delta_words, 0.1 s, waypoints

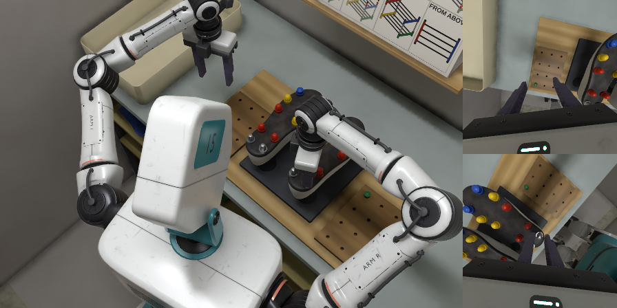R 91 1139 615, 0 100 0, -29 0 -96, 25. L -136 1123 924, 0 100 0, 90 0 -43, 70. Base. Camera 1344, -7 85 52, 100 8 0

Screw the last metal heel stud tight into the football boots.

R right 10 up 9 near 5 ccw 5 open 40 L right 0 tipaway 0 B500500500
